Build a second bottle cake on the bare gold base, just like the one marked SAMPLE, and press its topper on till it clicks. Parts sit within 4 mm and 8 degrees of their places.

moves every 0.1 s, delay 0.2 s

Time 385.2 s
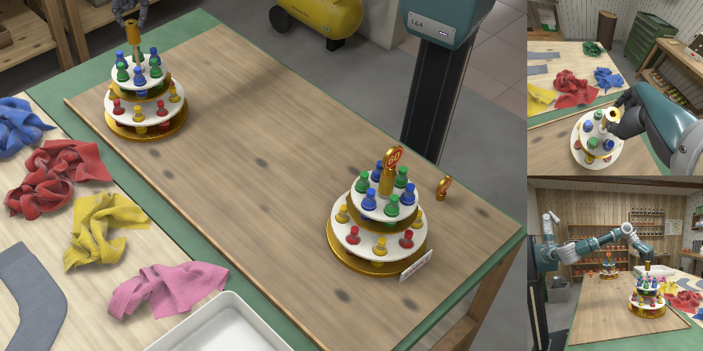C548 R417723577498594465400500505014t515527624i515567625m507545562r490543556l478542551e495706652

R502505501
R502506500
R502507500
R502508500
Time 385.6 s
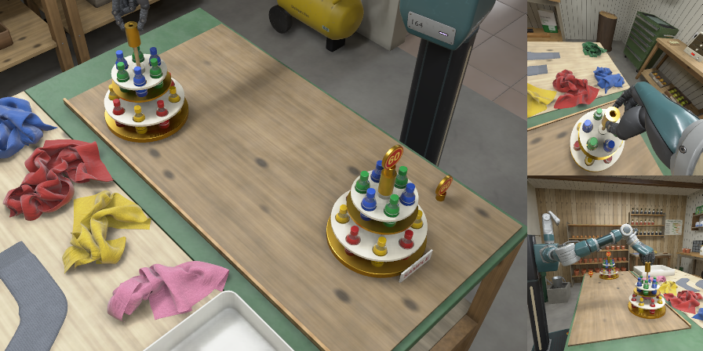C548 R417725578497593465400499505014t515527624i515567625m507545562r490543556l478542551e495707653

R502510500
R502513500
R502518500
R501523501
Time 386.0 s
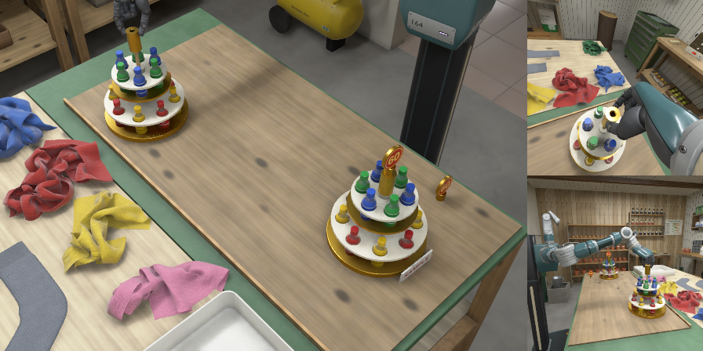C548 R417729577497594465400499505014t515527624i515567625m507545562r490543556l478542551e496708654

R501523501
R502520500
R502515500t500511497
R502511500t500508498i502492498
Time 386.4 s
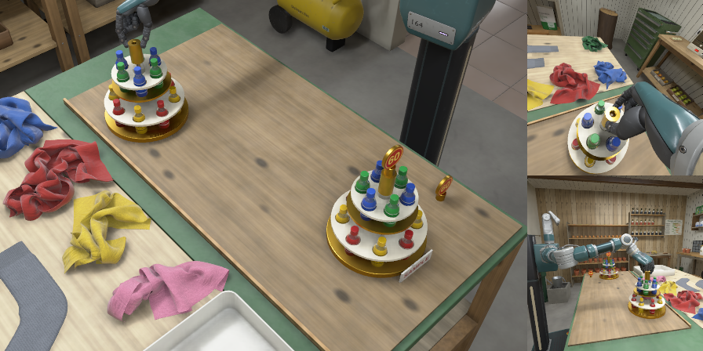C548 R417739577497593465400499505014t515527624i515567625m507545562r490543556l478542551e496711656

R502505500t500503500i500497500
Rt501499500i500501500
Rt501499500
R501500501t500498500i500502500
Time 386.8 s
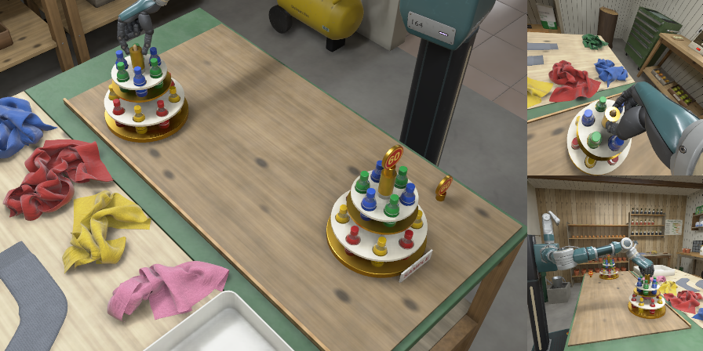C548 R417742577497593464400499505016t515526624i515568626m507545562r490543556l478542551e496712657

Rt500498500i500502500
Rt500494500i500505500m500499502r500499501l500499501
Rt500492500i500508500m500499506r500497503l500500503
Rm500500507r500498506l500499504
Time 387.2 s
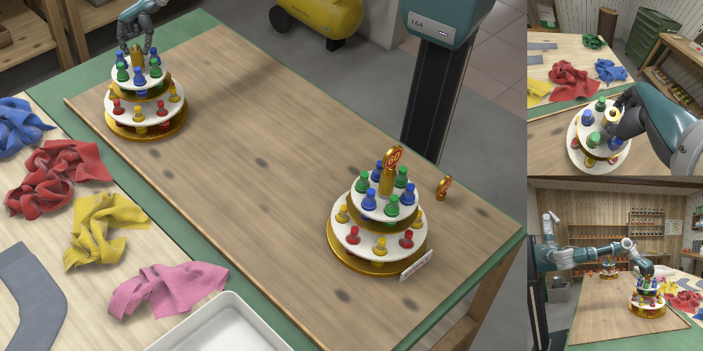C548 R417743578497593465400499505020t515523624i515571625m507545563r490542556l478541551e496712657

Rm500500506l501497504
Rm500500506r500500503l501498504
R502495500r500500502l501499504
R502489499r500500502
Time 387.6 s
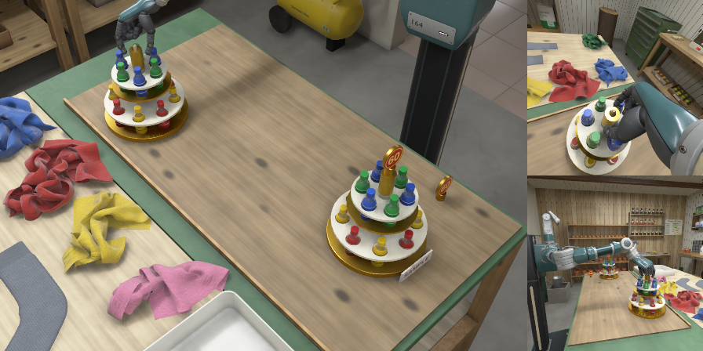C548 R417743578497593465400499505029t515516624i515577625m507544571r490540562l478539556e496712657

R503478498r500500502
R506467497m500500501r500500502
R515464495r500500502
R526470492t500501500i500499500
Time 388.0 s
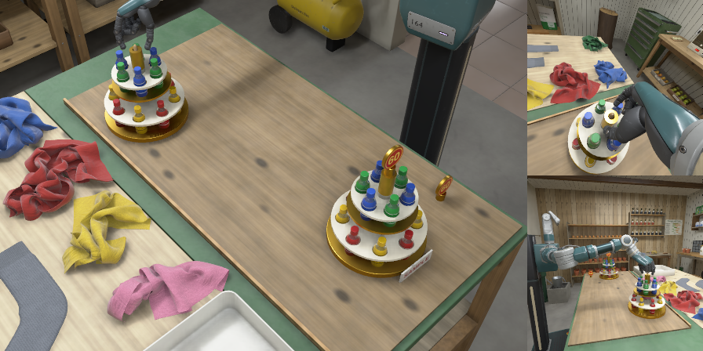C548 R417735577497593464400499505030t515516624i515577625m507544574r490540565l479539559e496710655

R537486490501503500500t500505500i500495500
R545504488501505500500
R550518487502507500500t500505500i500495500
R551524487502508499500t500504500i500495500e502501505
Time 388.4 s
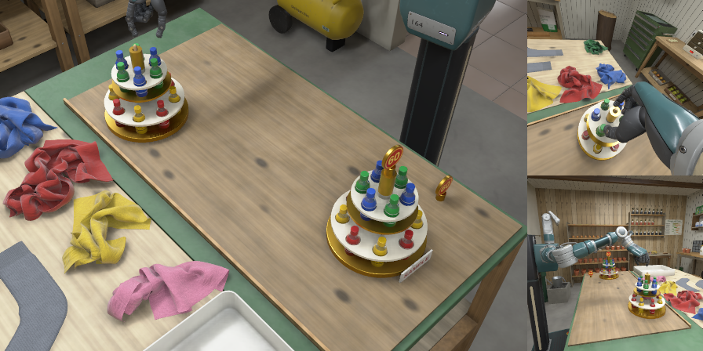C548 R431728573496594465400499509024t515520624i515573625m507544574r490540566l479539559e497709658

R552522486502508499500t500504500i500495500
R553518485502508499500t500501500i500499500
R552518485502508499500t500504499i500495499m500500499r500500499
R549522486502508499500t500502500i500499500m499500500r500501500
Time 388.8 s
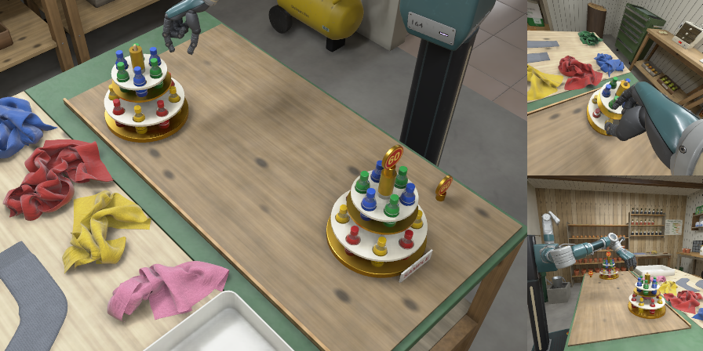C548 R452737568492595468402499521018t515524624i515569625m507544574r490540566l479539559e497710658

R539527489502506498500t500503499i500497499
R526530492502504499500t500506499i501493499m500500498r500500498l500501498
R514526496501503499500t500500501i500501500m500500501r500499500l500500501
R507518498m500500501r500500501l500500501
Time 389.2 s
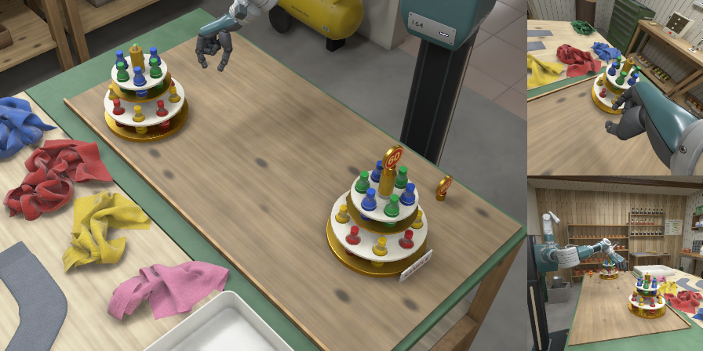C548 R467746564490595471404499529013t515527624i516566625m506544574r490541566l479539559e495711653

R503509500t500497501
hold
hold
hold
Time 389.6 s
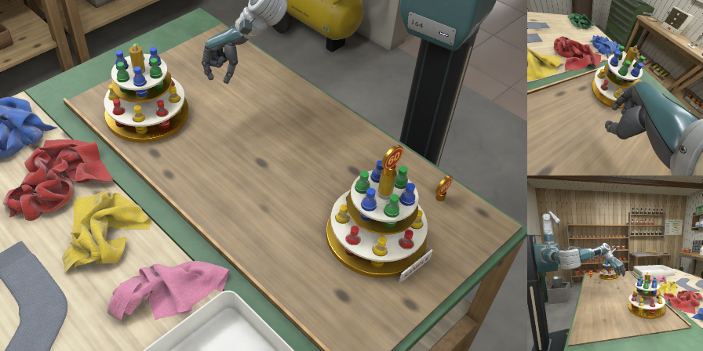C548 R469753563490595472405499531015t515526625i516567625m506544574r490540566l479539560e495713651

B501505500
B503516500
B505531500
B507544500
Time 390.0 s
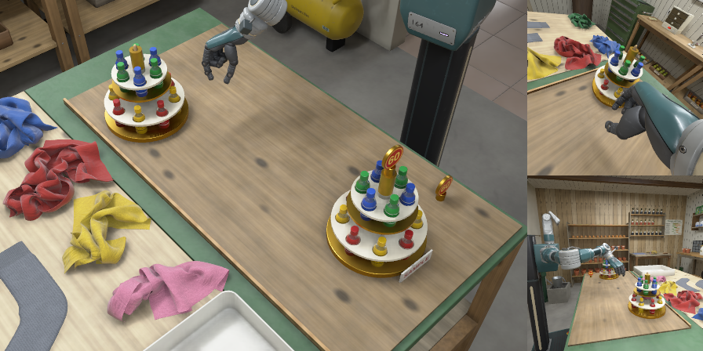C548 R470753562491595472405500531015t515526625i516567625m506544574r490540566l479539560e496713650

B509554500
B511560500
B511560500
B510555500
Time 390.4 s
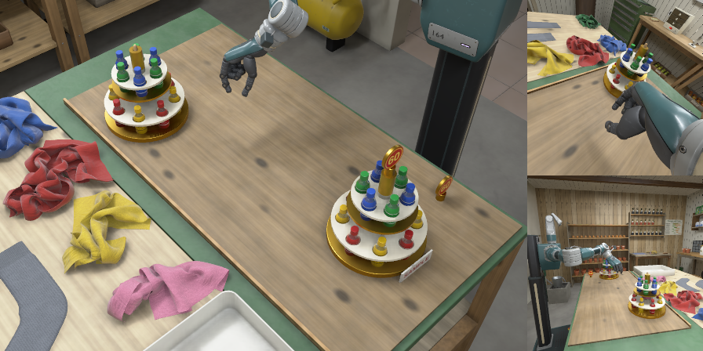C548 R486753545490595472405499531015t515526625i516567625m506544574r490540566l479539560e511713633

B508545500
B505533500
B503518500
hold
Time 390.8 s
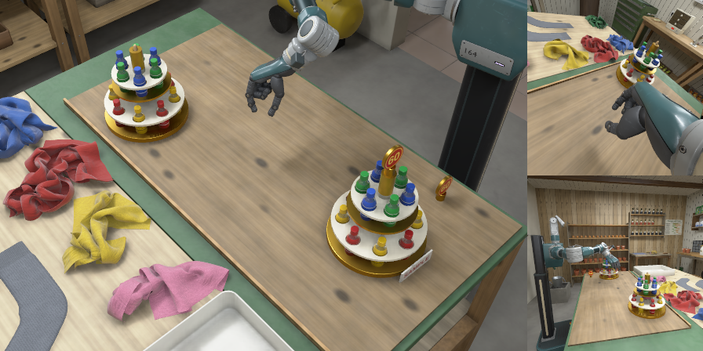C548 R499753530490596472405499531015t515526625i516567625m506544574r490540566l479539560e525713619

hold
hold
hold
hold
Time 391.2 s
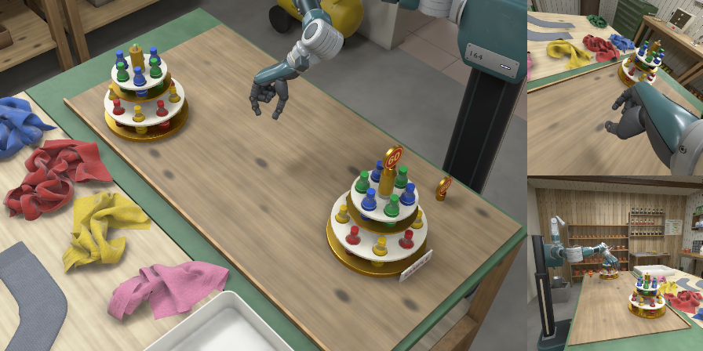C548 R499753530491595472405500531015t515526625i516567625m506544574r490540566l479539560e525713618

hold
hold
hold
hold
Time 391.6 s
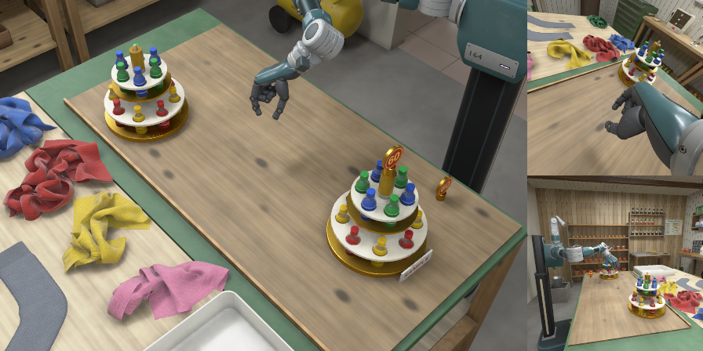C548 R500753529490595472405499531015t515526625i516567625m506544574r490540566l479539560e525713618

R502499500e501493502
Re501487501
Re501485501
Re502482501
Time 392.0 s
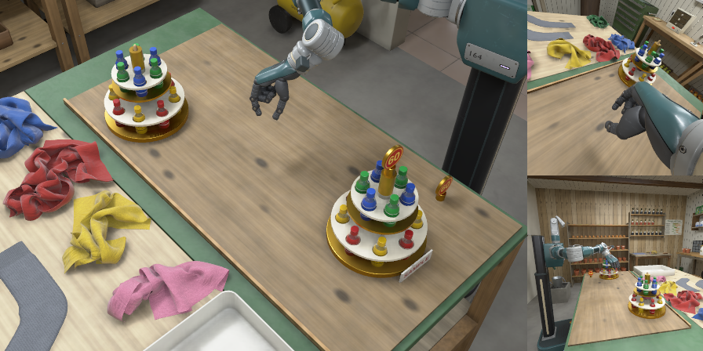C548 R500753529490595472405499531015t515526625i516567625m506544574r490540566l479539560e525710618

Re502483500
Re503482500
Re503481500
Re503482499
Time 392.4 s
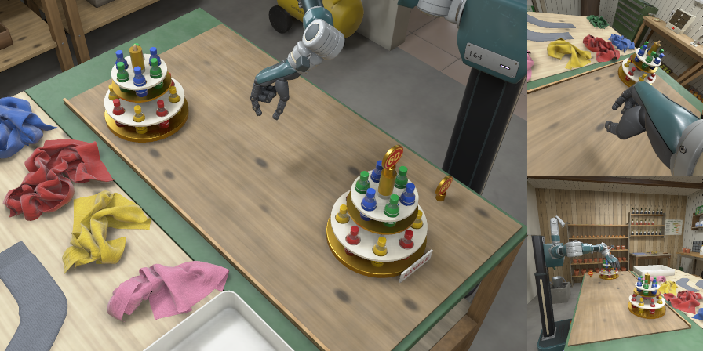C548 R500753529491595472405500531015t515526625i516567625m506544574r490540566l479539560e526702618

Re503482499
R501499500e504480498
Re505479497
hold
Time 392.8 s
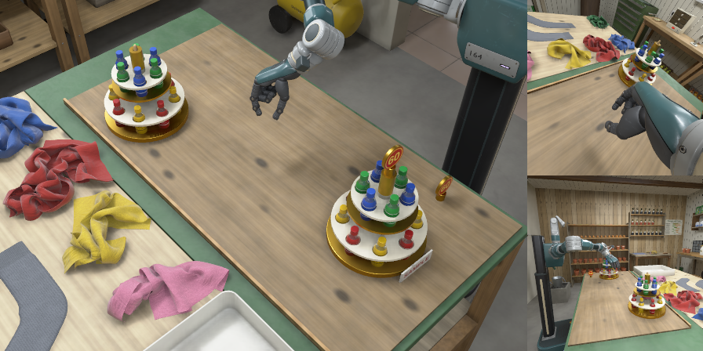C548 R500753529491595472405500531015t515526625i516567625m506544574r490540566l479539560e528694617

hold
hold
R506498499
R513496497
R526497493e497504492
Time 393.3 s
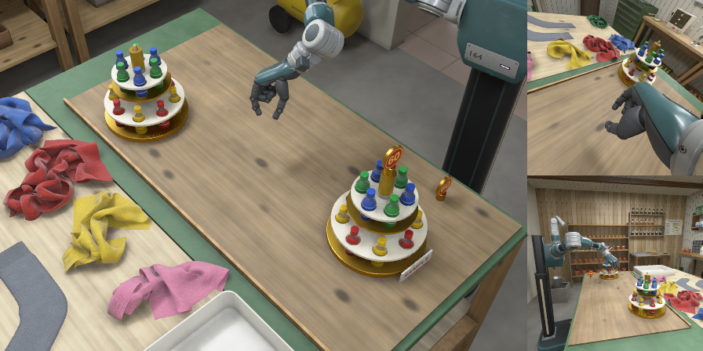C548 R500753529491595472405500531015t515526625i516567625m506544574r490540566l479539560e529691616

R538499489501501500500e494508485
R547503486501504500500
R552505484501506500500
R555506484502507499500
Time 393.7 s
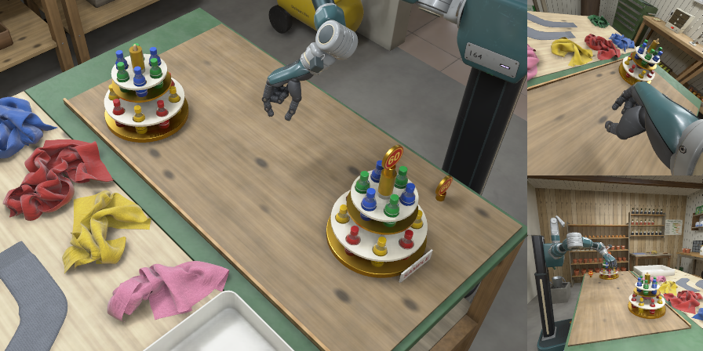C548 R512752526490596472405499532015t515526625i516567625m506544574r490540566l479539560e527691609

R556507484502508498500e505483448
R555508484502509498500e509483443
R555509485502509499500e512488441
R555511485502509499500
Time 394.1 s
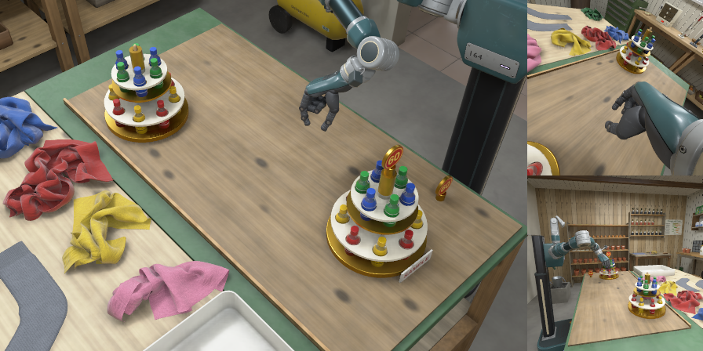C548 R534755520488596475409500542015t515526625i516567625m506544574r490540566l479539560e529685587

R554512484502509498500e521494441
R554509484502510497500e528491443
R555504484502510498500e527499447
R556501484502509498500
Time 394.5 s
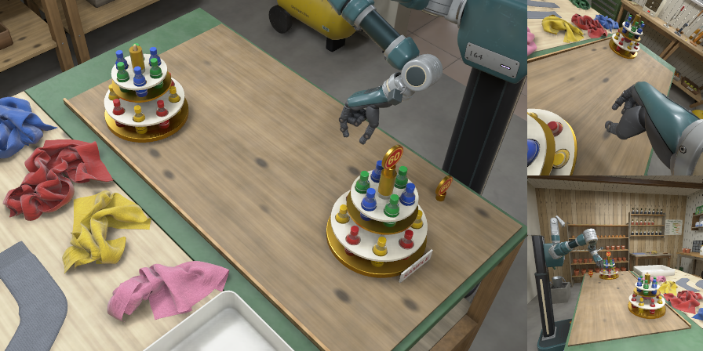C548 R556760514486597480416499554015t515526625i516567625m506544574r490540566l479539560e538681562

R555500484502509498500
R554501485502509498500
R555503485502508498500
R553507485501508498500
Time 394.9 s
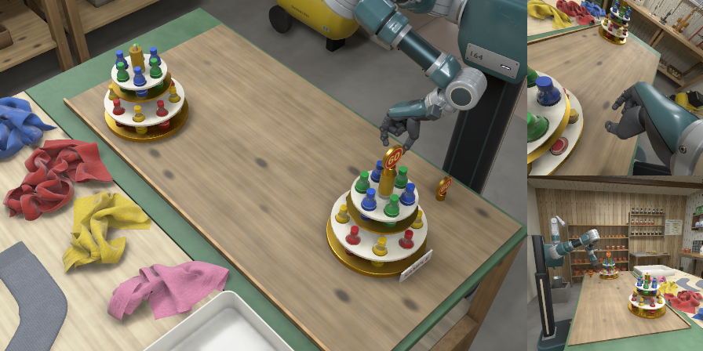C548 R579760508486598485424499565015t515526625i516567625m506544574r490540566l479539560e551684543

R549511486501507498500
R539516489e522525474
R528519492500502499500e513534480
R515517496e503532489
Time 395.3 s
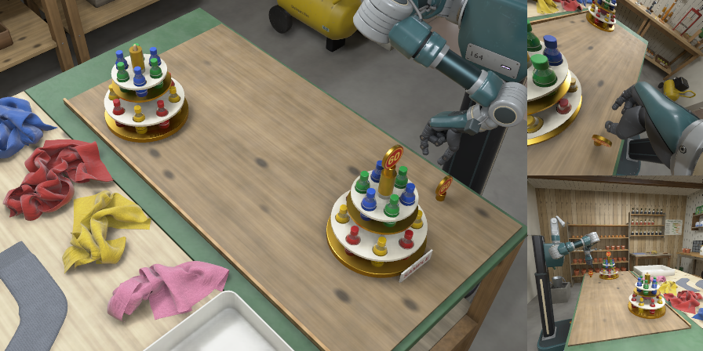C548 R600764502486598489432499573015t515526625i516567625m506544574r490540566l479539560e564691529

R506512498e499523495
R502506500
hold
hold
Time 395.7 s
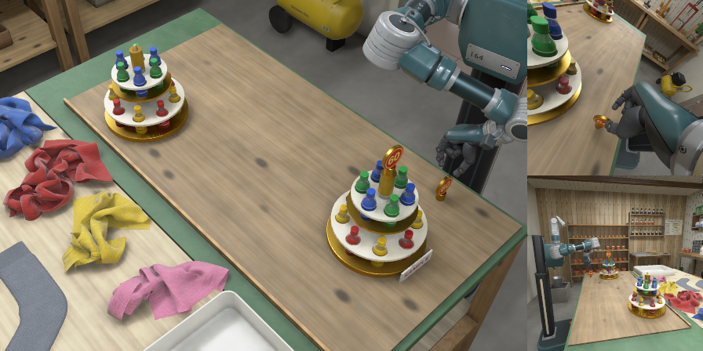C548 R606770500487598489432499574015t515526625i516567625m506544574r490540566l479539560e565701525

hold
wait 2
R500500501
R499500502
hold
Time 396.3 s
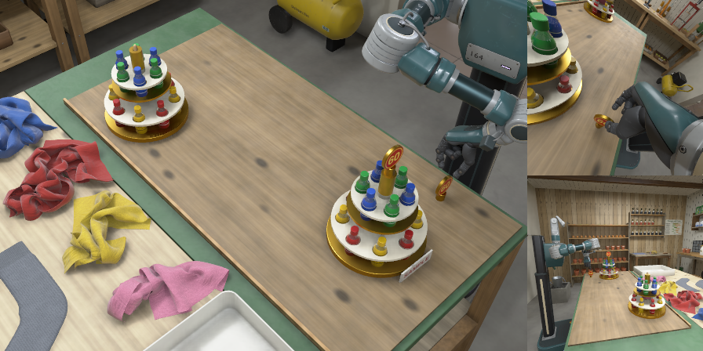C548 R606770500487598488432500574015t515526625i516567625m506544574r490540566l479539560e565700526

hold
hold
R501505500e498507500
R502510500500501500500e497516499
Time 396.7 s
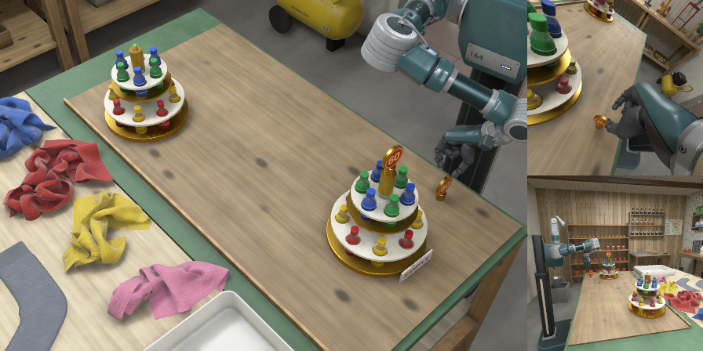C548 R605770500487598488432500574015t515526625i516567625m506544574r490540566l479539560e565700526

R501514500e496524499
R501517501t500505500i500499501e495529500
R501518501t500507500i500497501e496530500
R501516501i500495500e499523500
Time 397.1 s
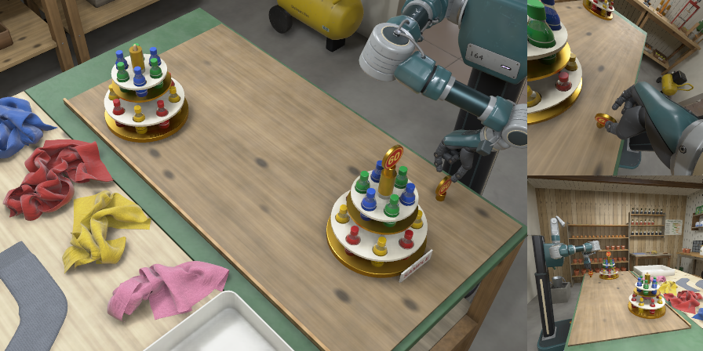C548 R605775500487598489433500574015t515526625i516567625m506544574r490540566l479539560e564706525

R501512500t500506500i500493500e500514500
R501508501t500505500i500493500
R501503501t499505500i500494500
Rt500505500i501493500
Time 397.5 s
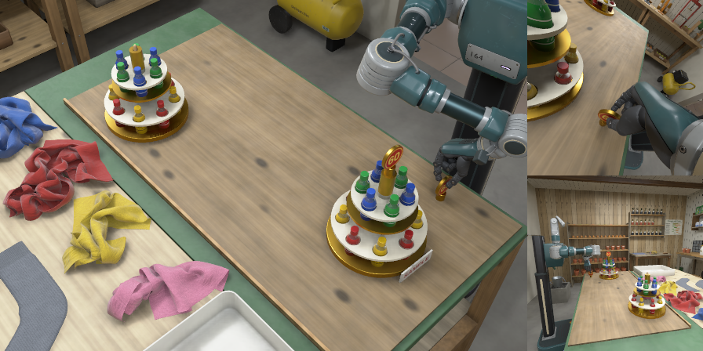C548 R605781500487598489433499574002t515535625i516560626m506544574r490540566l479539560e563716525

Rt500505500i501493500
R501500500t501504498i501495498r500500499
Rt501508496i501492496m500500497r500500497l500500498
Rt501512495i501492496l501500497
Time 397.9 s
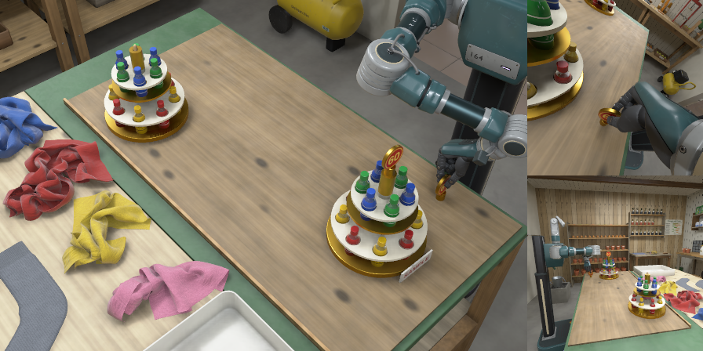C548 R605782500487598489433500574000t515536626i516555627m506544574r490540566l479539560e563716525

R501499501t501514496i501492496m500500497r500500497
R500494501t501512497i502489497m500500497r500500497l501501497
R496487502m500500497r500500497
R485479506e488473509
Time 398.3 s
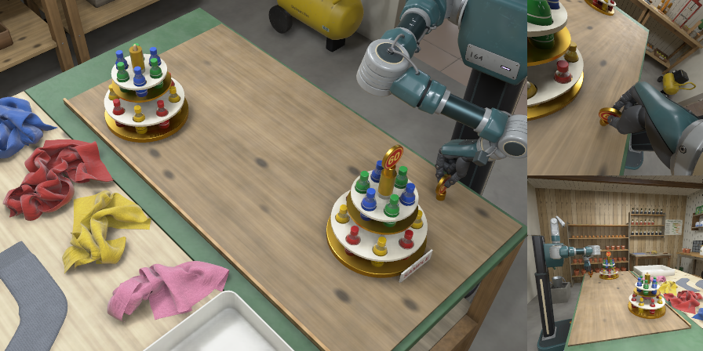C548 R605781500487598489433500574000t515539624i516557626m506544571r490540562l479539556e563716525

R473474510m500500497r500500497l500500498e481454517
R462474514e478444525
R454477517i502488496m500500497r500501497l500500498e477445533
R450480518e476454538
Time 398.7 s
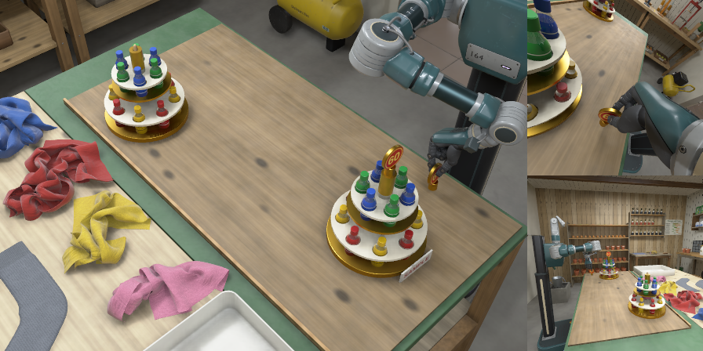C548 R597773503487598488433500574000t515538625i516556627m506544567r490540559l479540554e559706529

R448483518m500500497l500501498e477463541
R448486518t502511497r499501499e478471542
R448487518e477481544
R448489518e475491545
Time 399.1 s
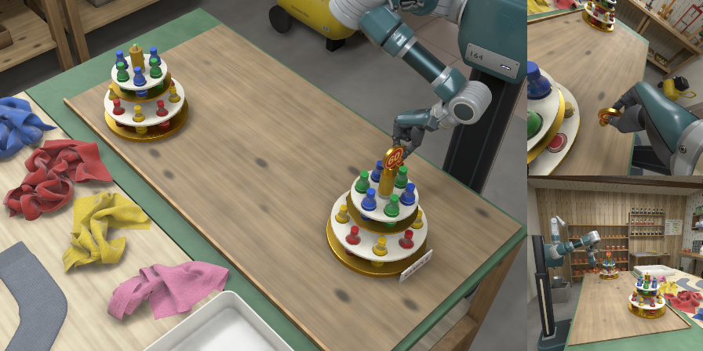C548 R573764511487598488433500574000t515538625i517556627m506544564r490541557l478541552e546683549

R447489518m500501499r500501499l500501499e477496545
R449484517
R451478517
R452475516
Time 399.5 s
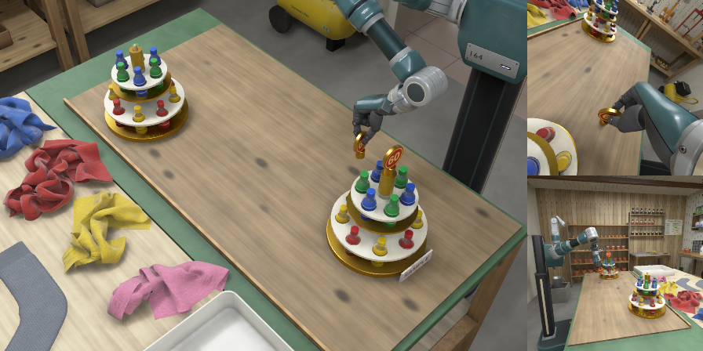C548 R553760517488599488433500574000t515538625i517556627m506545563r490542556l478542551e538680563

R452474516
R452475517
R452475517e496499537
R452477517e498499533
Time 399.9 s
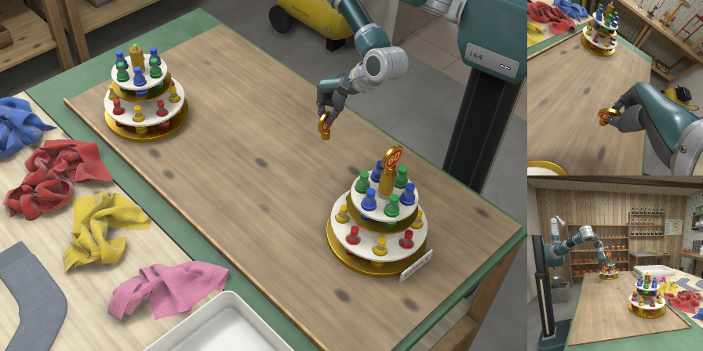C548 R529749525488599488433500574000t515538625i517556627m506545563r490543556l478542551e532679586

R451478517
R451482517
R452486516
R459494514t503511497i501488496r500501500
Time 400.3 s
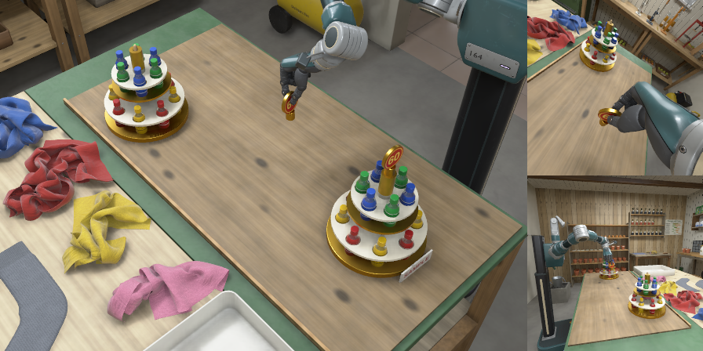C548 R508740532488599488433500574000t515538625i517556627m506545563r490543556l478542551e531680599

R469502511
R482508507
R493509503
hold
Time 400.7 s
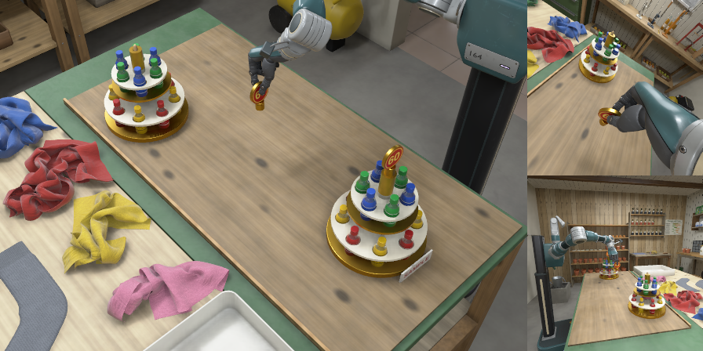C548 R494740537488599489433500574000t516538625i516556627m506545563r490543556l478542550e529683604

R502501500
hold
hold
hold
hold
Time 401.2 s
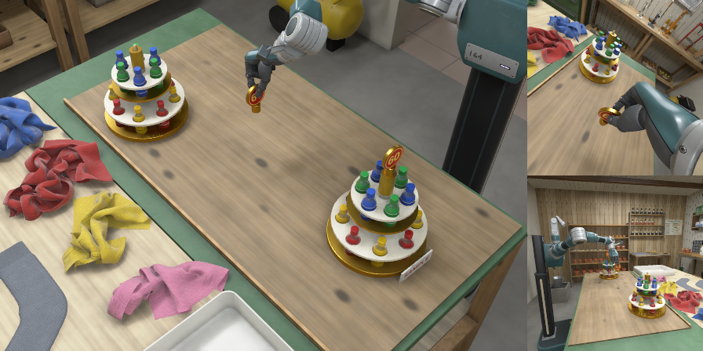C548 R493742537487599489433500574000t516538625i516556627m506545563r490543556l478542550e529683604

R502499499
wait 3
B500499500
B499493500
B497484500
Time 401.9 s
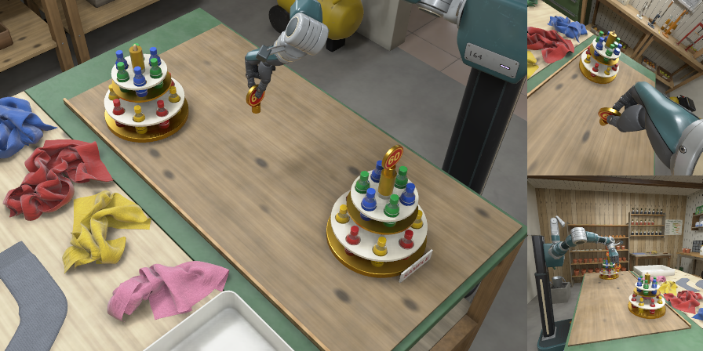C548 R493742536487599489433500574000t516538625i516556627m506545563r490543556l478542550e529683604

B495472501
B493463501
B492457500
B492456500
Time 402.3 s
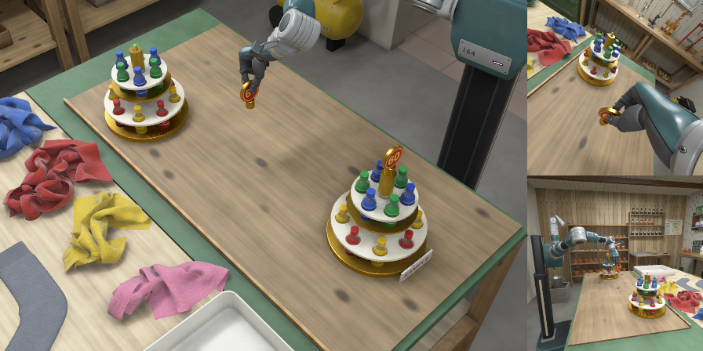C548 R486742544487599489433500574000t516538625i516556627m506545563r490543556l478542550e522684612

B493458500
B494465501
B495474501
B497485501
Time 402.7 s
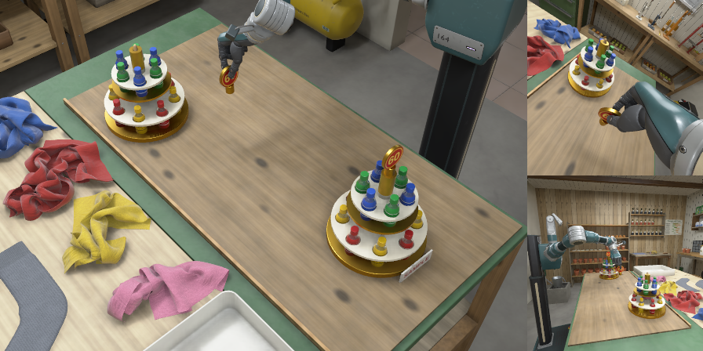C548 R474742557487599488433500574000t516538625i516556627m506545563r490543556l478542550e510683624

hold
Rt501511496
hold
hold
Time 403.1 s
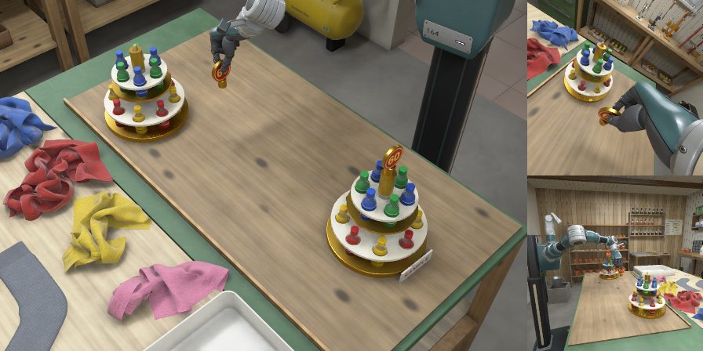C548 R472742560487599488433500574000t516538625i516556627m506545563r490543556l478542550e508683627

hold
hold
hold
hold
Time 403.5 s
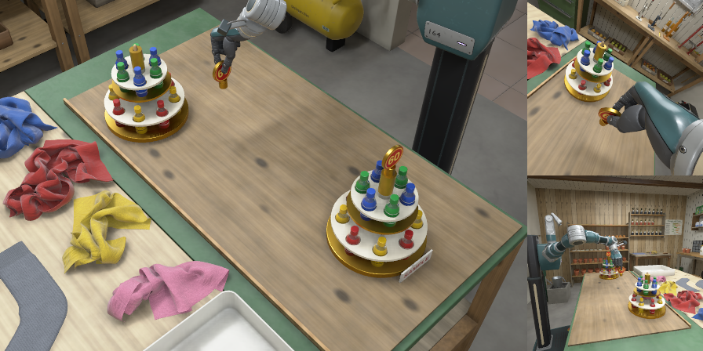C548 R472742560487599488433500574000t516538625i516556627m506545563r490543556l478542550e508683627

R498494501
R493489504
R482483507
R472480511
R462477514
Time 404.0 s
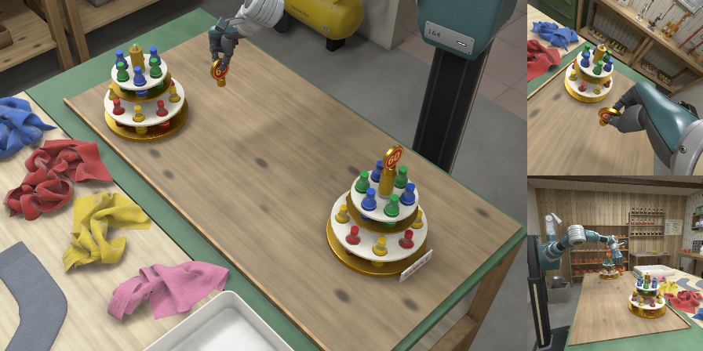C548 R470739560487599488433500574000t516538625i516556627m506545563r490543556l478542550e508683628

R456476515
R453474516
R454473516
R454472516
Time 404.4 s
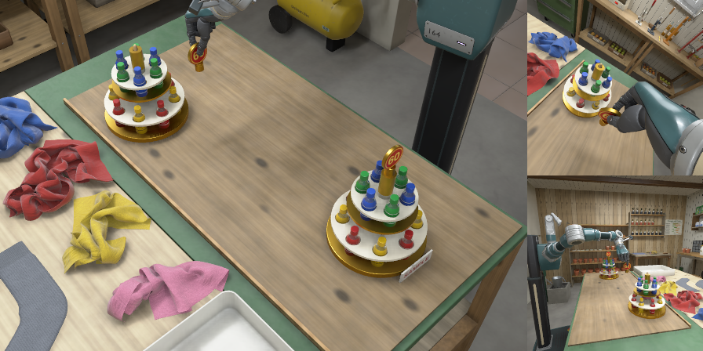C548 R452730566488599488433500574000t516538625i516556627m506545563r490543556l478542550e508683629

R454473515
R454478515
R456484515
R464495513
